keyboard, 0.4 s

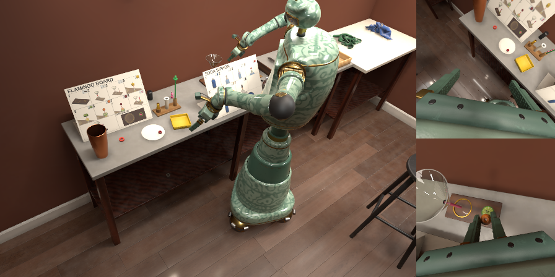R 226 1125 1963, -45 86 26, 50 0 87, 23. L 9 963 1109, -52 83 19, 33 0 94, 110. Base. Camera 1289, 4 69 72, 100 -6 0

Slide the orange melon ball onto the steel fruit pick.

R> d1 f2 w2 x23
